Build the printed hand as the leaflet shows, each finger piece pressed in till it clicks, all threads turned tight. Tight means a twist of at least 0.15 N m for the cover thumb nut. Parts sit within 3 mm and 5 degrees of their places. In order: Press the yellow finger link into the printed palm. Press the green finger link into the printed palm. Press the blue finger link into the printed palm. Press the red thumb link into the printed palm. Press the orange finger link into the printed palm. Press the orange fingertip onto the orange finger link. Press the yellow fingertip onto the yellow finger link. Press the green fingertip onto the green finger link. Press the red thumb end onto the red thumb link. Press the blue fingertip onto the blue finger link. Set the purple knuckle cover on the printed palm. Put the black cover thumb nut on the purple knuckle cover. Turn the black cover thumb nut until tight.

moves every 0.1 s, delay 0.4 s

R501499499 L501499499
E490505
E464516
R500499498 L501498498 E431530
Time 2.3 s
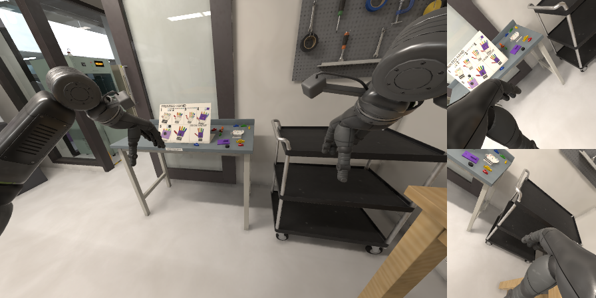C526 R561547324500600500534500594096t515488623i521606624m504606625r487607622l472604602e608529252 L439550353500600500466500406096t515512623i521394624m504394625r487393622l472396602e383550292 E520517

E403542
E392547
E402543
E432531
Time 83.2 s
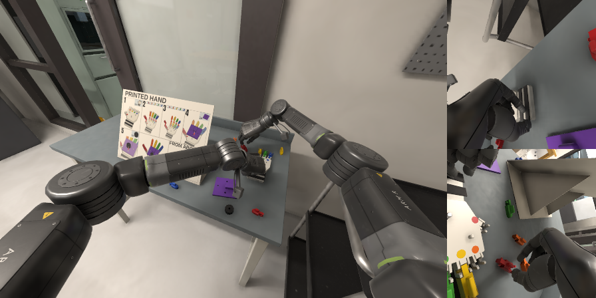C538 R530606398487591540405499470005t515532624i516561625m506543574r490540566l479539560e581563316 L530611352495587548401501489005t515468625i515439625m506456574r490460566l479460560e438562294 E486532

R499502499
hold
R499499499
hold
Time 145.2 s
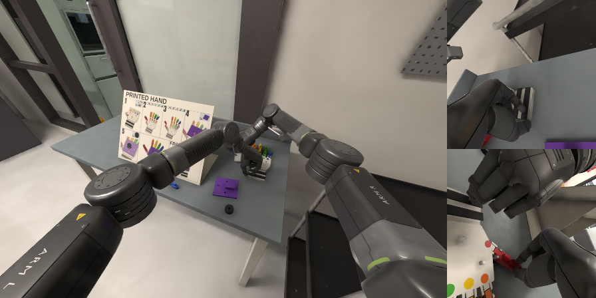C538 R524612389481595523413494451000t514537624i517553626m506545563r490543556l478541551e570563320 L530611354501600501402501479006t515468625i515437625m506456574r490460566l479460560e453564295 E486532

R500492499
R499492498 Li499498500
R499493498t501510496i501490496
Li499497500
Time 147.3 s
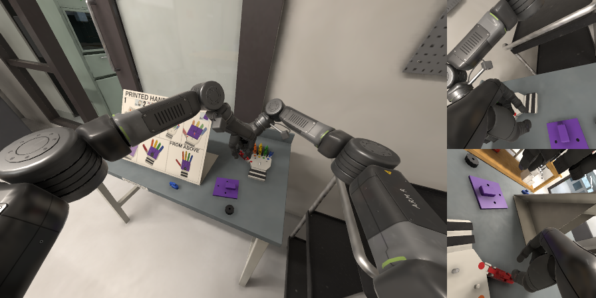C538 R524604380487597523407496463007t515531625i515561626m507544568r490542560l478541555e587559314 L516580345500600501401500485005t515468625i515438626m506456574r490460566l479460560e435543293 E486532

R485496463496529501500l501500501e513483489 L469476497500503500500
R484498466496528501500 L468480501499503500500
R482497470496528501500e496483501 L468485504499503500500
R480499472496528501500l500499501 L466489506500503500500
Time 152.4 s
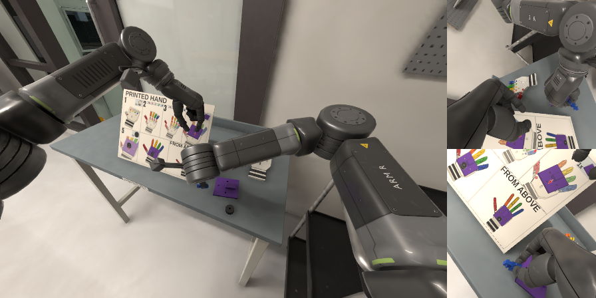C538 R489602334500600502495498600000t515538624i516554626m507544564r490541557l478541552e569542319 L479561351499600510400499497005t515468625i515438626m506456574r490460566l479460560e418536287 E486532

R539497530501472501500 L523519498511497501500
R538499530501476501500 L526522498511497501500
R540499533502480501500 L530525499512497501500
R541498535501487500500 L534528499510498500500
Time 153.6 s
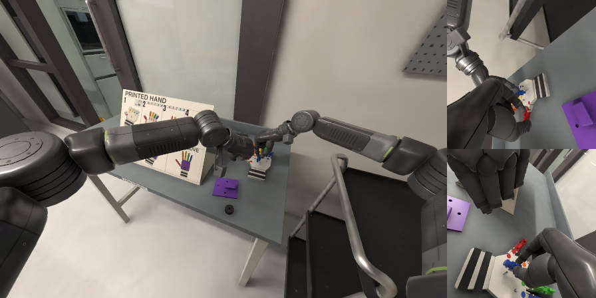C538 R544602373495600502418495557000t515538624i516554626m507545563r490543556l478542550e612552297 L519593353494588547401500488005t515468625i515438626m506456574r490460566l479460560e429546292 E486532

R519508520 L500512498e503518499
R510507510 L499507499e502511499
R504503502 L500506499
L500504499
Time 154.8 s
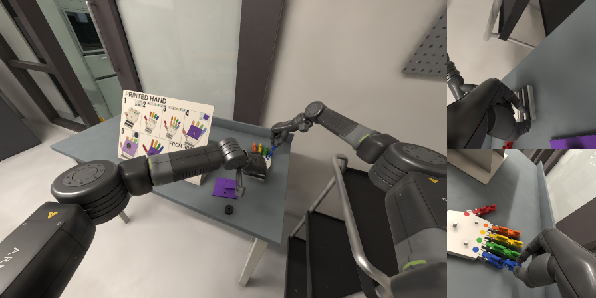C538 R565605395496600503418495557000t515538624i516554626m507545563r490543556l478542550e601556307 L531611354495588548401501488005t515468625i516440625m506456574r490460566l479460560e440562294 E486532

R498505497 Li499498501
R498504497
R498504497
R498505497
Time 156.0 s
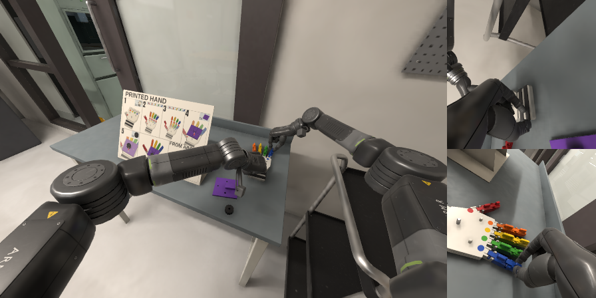C538 R564611395494600502418494557000t515538624i516554626m507545563r490543556l478542550e601559307 L531611354495588548401501488005t515468625i515439625m506456574r490460566l479460560e440562294 E486532

Rt502509497
hold
hold
R499503499
R499507499 Li500497500
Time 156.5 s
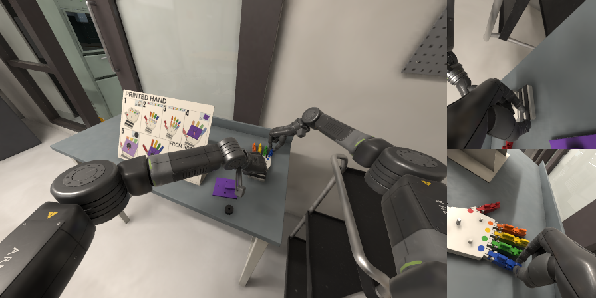C538 R564611395494600502418494557000t515538624i516554626m507545563r490543556l478542550e600559307 L531611354495588548401501488005t515468625i515439626m506456574r490460566l479460560e440562294 E486532

R499514499
R500521499
R500521498t501508498i501492497l500499501
R500519498m500499501r500500501
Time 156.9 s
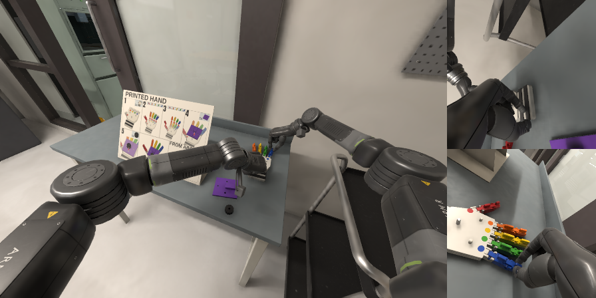C538 R564611395493600502418493557000t515537624i516553626m507545563r490543556l478542550e600559307 L531611354495588548401501488005t515468625i515438626m506456574r490460566l479460560e440562295 E486532

R500511499
R500503499m500499502r500500502l501500502e500496501 Li500500501
R500497499 Li500500501
R500493499
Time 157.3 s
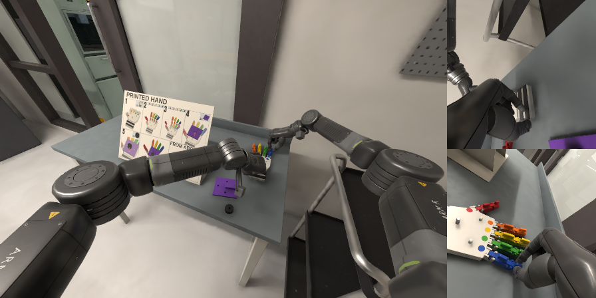C538 R564612396492600504418492557000t514537624i516553626m507545563r490543556l478542551e600561309 L531611355495587548401501488006t515468625i515436626m506456574r490460566l479460560e440563296 E486532

R499493498
Rt501510497i501490497m500501499r500500499l500500499 Li500498500
hold
R499497499
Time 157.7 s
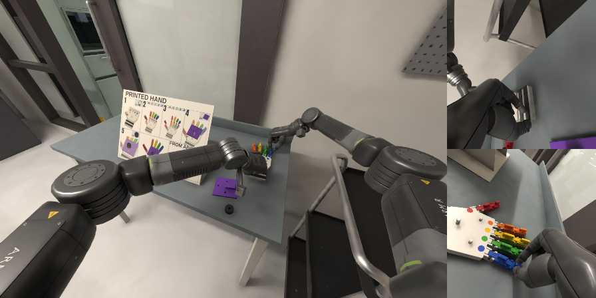C538 R564611395494600502418494557000t515537624i516554626m507544565r490543558l478541553e600559307 L531611353495588548401501488005t515468625i515439626m506456574r490460566l479460560e440562295 E486532

Li500498501
Rt501507498i501493497m500500499r500500499l500500499 L497502499
R499500499t500502499i500498499l500500499 L496491498
R499502499t500499500i500501500m500500501r500500501l500500501 L493478497498500501500i500498500
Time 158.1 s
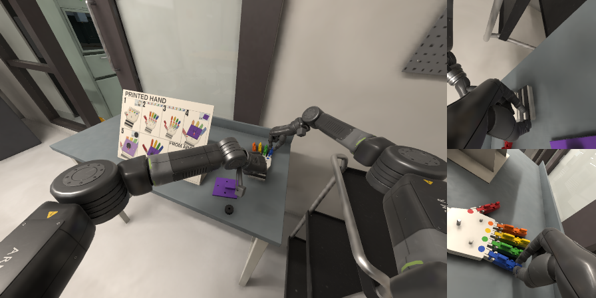C538 R564610395494600502418494557000t514537624i516554626m507545564r490542557l478541552e601558307 L531611353495588548401501488005t515468625i515439625m506456574r490460566l479460560e440562294 E486532

R500502498i500501500m500500501r500500501l500500501 L485463492496501500500
R499498497t500498500i500502500 L475457485493501499500i500501500
R496488494500501500500t500498500i500502500 L468455481491502499500i500501500
R491479490500503499500t500495500i499506500m500499501r500500501l501500501 L466458481490503499500
R481482481500509499500t501490500i499511500m500498504r500498503l501498503 L466461483489503499500e475483493
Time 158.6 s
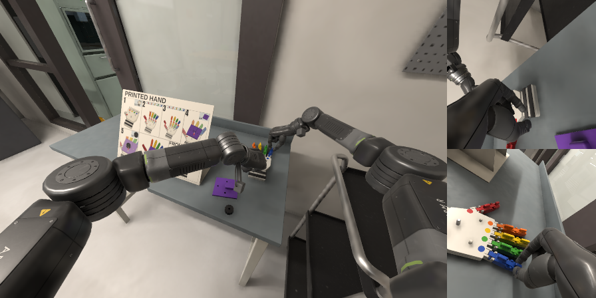C538 R564611394494600502418494557000t514536624i516555626m507545564r490542557l478541552e600558306 L529605352495589546401500488006t515468625i516437626m506456574r490460566l479460560e438560294 E486532

R471491471499514499500t501486500i499515499m500499503r500498504l501499502 L465465486489502499500
R466496465499517499500t501490500m500498505r500499502l501498503 L464470490489502499500
R464498463499520499500t501496500i500506500m500498504r500500502l501498503e514483486 L459473495489502500500
R463499463499521500500m499500506r500500502 L456478500489503500500
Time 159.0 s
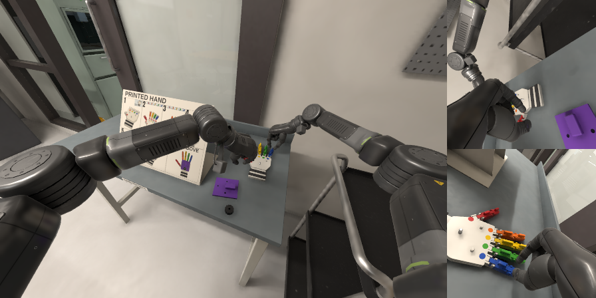C538 R561606392494600502420494560005t514532624i516559626m507545565r490542558l478541553e603556305 L516587345497594535400500491005t515468625i516438626m506456574r490460566l479460560e427552292 E486532

R463499464499522500500r500500502l500500502 L455484506490503500500
R464500464499523499500r500500502e496499504 L455490510490502500500
R462499463499525499500m500501501r500500502l500500501 L452494515491502500500
R460499461499527499500r500500502l500500501 L451497517491502500500
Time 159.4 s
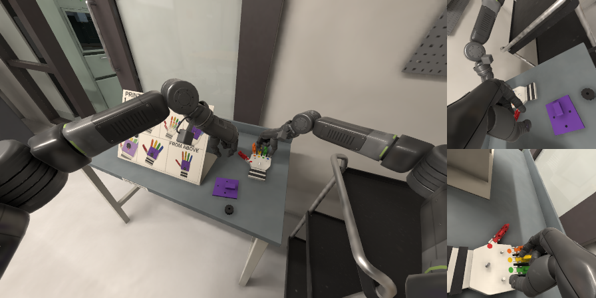C538 R547605378497600502438496579021t515521625i515572626m507542571r490541562l479538557e611550298 L500576342499598520400500495005t515468625i516438626m506456574r490460566l479460560e417548289 E486532

R459497460499527500500r500500502l500500501 L458498515493501500500e503495501
R458499459499526500500 L468499511496501500500
R459500459498524500500l501501501 L483499505498501500500
R460502459498521500500e448493527 L494499501
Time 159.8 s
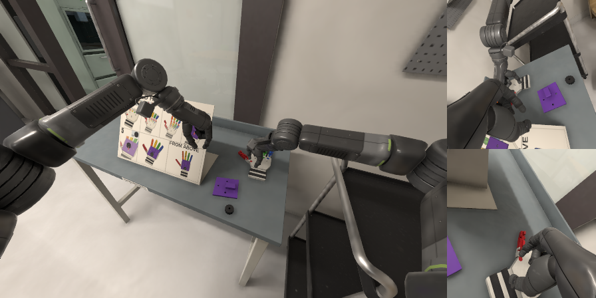C538 R532604362499600502468498595021t515522625i515573626m506543574r490540565l478538558e610548298 L481572347500600506400500498005t515468625i516438626m506456574r490460566l479460560e413547287 E486532

R470508469499515499500 L500499499500500501500
R482514482499509499500 L500499498
R493516492499504500500
R498512497
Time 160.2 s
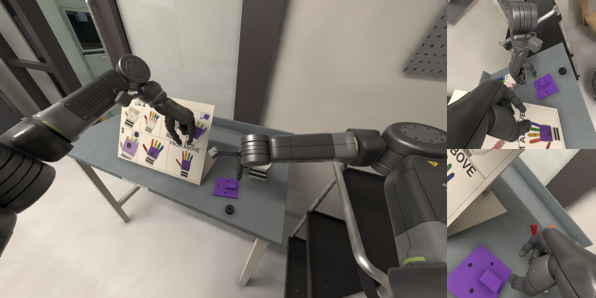C538 R515605345499600501504499600021t515522625i515572626m506543574r490540566l479539559e596545309 L470572351501600500400501500005t515468625i516438626m506456574r490460566l479460560e414546288 E486532

R500507499
R500504499
hold
hold
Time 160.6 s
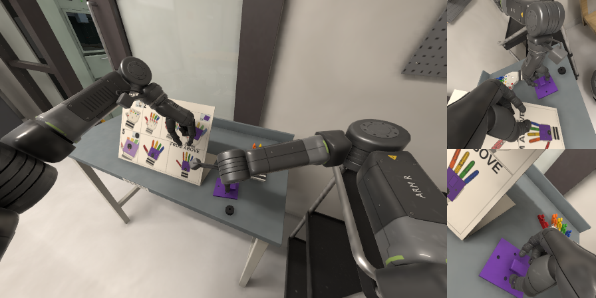C538 R508611339500600500516500599021t515522625i515572626m506543574r490540566l479539560e582547316 L470573351500600500400500500005t515468625i516438626m506456574r490460566l479460560e415547288 E486532

hold
hold
Ri499499499
L499499499
hold
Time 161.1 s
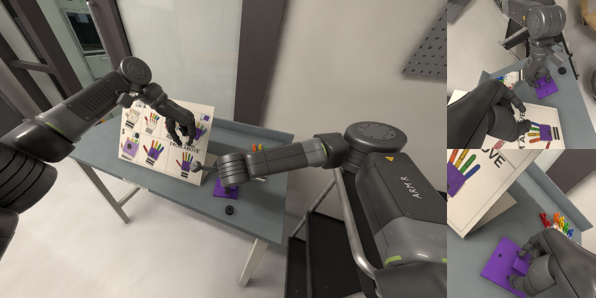C538 R508613339500600500515500599021t515522625i515572626m506543574r490540566l479539560e582548316 L470572351500600500400500500005t515468625i516438626m506456574r490460566l479460560e415546288 E486532

L499499499
Rt499500500
hold
Rt499503500i500499501
R499499500t500505500i500496501
Rt500505500
Rt500505500i500493500
Rt500505500i501492500
Rt500505500i501492500
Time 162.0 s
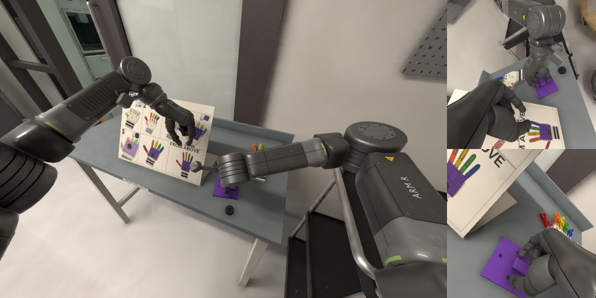C538 R508613339500600500515500599021t515522625i515572625m506544574r490540566l479539560e582548316 L470572351500600500400500500005t515468625i516438626m506456574r490460566l479460560e415547288 E486532

Rt500502500i500495499
Rt500507498i501490497m500500498r500500498l500500499
Rt501508498i501492497m500500497r500500497l500500497
Rt501512497i502489497m500500497
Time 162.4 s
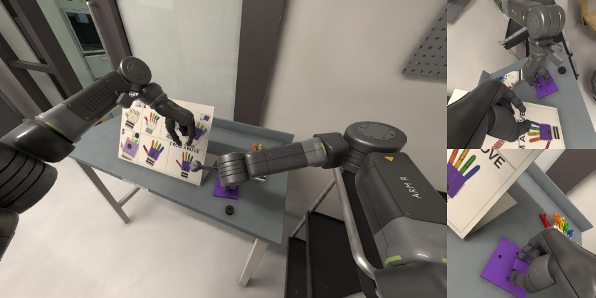C538 R508613340500600500515500599012t515528625i515566626m506544574r490540566l479539560e582548316 L470573351500600500400500500005t515468625i516438626m506456574r490460566l479460560e415547288 E486532

R500498499t501513497i502488497m500500497r500500497l500500497
R500489500500499500500t501514496i502487496m500500497r500500497
R502478502500498500500t501515496i502486496m500500497l501501498
R512475514500491500500i502485495m500500497r500500497l501501498
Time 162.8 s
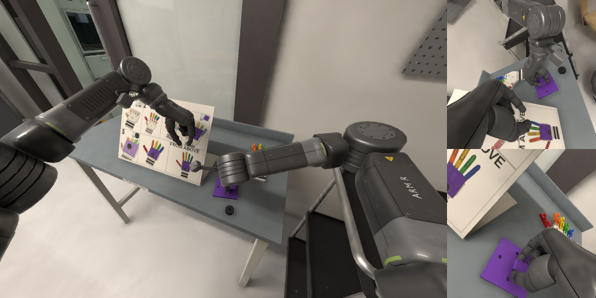C538 R508613339500600500515500599009t515529625i515562626m506544573r490540565l479539558e582548316 L470573351500600500400500500005t515468625i516438626m506456574r490460566l479460560e415547288 E486532

R523480528500483500500t502516495m500500497l501501498
R530488537500476500500e543498478
R532495540500472500500m500500497r500501497l500500498e543503476
R532498540500469500500e537508477
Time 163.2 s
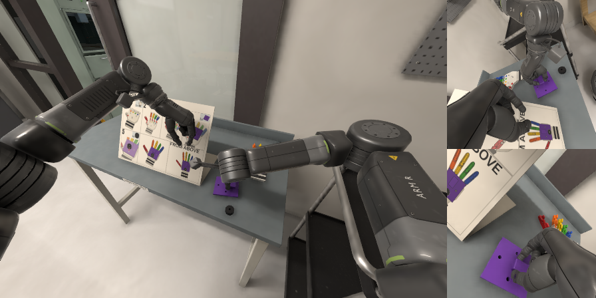C538 R508609340500600500514500599008t515530625i516562626m506544569r490540561l479540555e583547315 L470573351500600500400500500005t515468625i516438626m506456574r490460566l479460560e415546288 E486532

R532498539500467500500m500500497l500501498e525504482
R530498537501468501500e517503487
R527498533501472501500m500501498r499501499l500501499e507504495
R526499532501473500500
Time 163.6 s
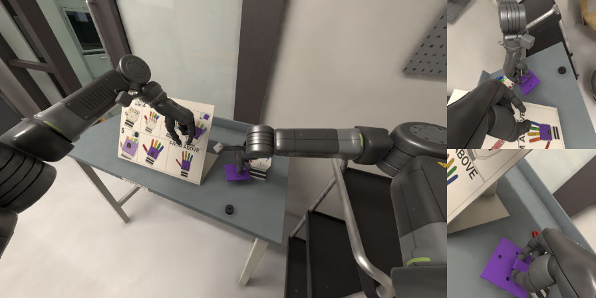C538 R520603354500600499482501598008t515531624i515562626m506544566r490541559l479541553e600545307 L470572351500600500400500500005t515468625i516438626m506456574r490460566l479460560e415546288 E486532

R526499533501473500500
R525498533501473500500e486520512
R525498531501476500500e479522517
R524499530501479500500
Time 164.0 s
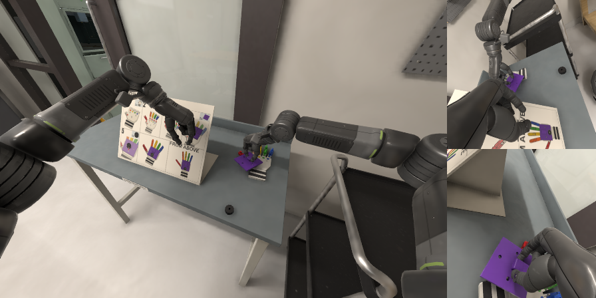C538 R532603370500600499441501581008t515531624i515562626m506544563r490541557l479542551e607547301 L470572351500600500400500500005t515468625i516438626m506456574r490460566l479460560e414546288 E486532

R523500528501481500500
R519501524501485499500
R514501517501490499500
R508500508
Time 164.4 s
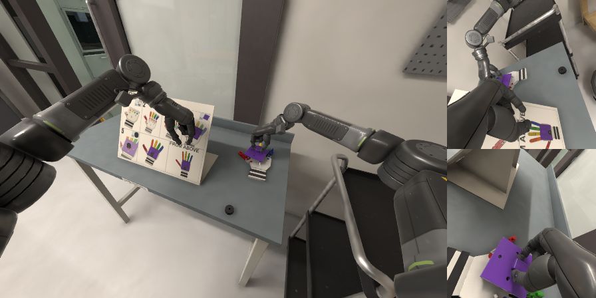C538 R544603384500600499416500554008t515531624i515562626m506545562r490542556l478542551e602554305 L470572351500600500400500500005t515468625i516438626m506456574r490460566l479460560e414546288 E486532

hold
hold
hold
hold
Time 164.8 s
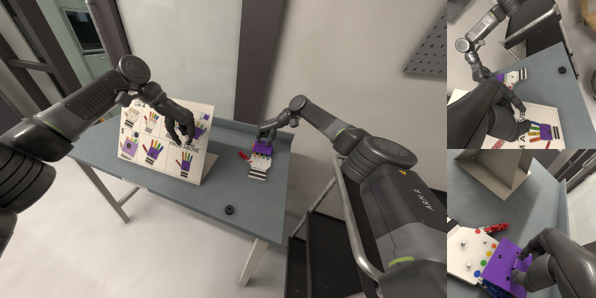C538 R552604395500600500406500534008t515531624i515562626m506545562r490542556l478542551e588557313 L470572351500600500400500500005t515468625i516438626m506456574r490460566l479460560e414546287 E486532

hold
hold
R499498498500499500500
hold
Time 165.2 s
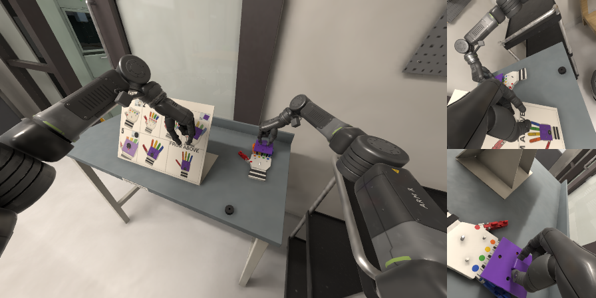C538 R553604395500600500406500533008t515531624i515562626m506545562r490542556l478542551e587557314 L470572351500600500400500500005t515468625i516438626m506456574r490460566l479460560e414546287 E486532

hold
R494498484500501501500
R489498470
R488498461500501501500
R487498462e532498479
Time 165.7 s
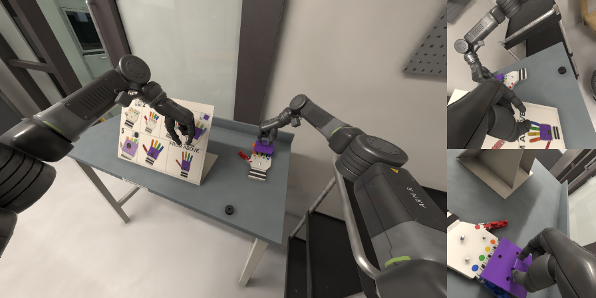C538 R553604395500600500405500532008t515531624i515562626m506545562r490542556l478542551e586557314 L470572351500600500400500500005t515468625i516438626m506456574r490460566l479460560e414546287 E486532

R490501471
R493502482
R496503491
R499503497
